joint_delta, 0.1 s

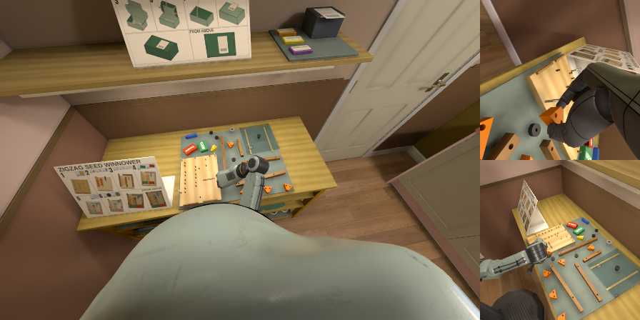R joints 34 1 113 49 -111 -118, 471 -81 88, 47 3 -88, -6 100 0, 16, tips 19 32 148, 21 80 150, 8 54 76, -13 51 68. Torso joints 727. Base. Head -20 57. Camera 95 -24 855, 52 -19 -84, -34 -94 0

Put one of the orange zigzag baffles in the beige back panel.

R451526472485563557485t501512497i502488497m500500500r500500500 B500500500
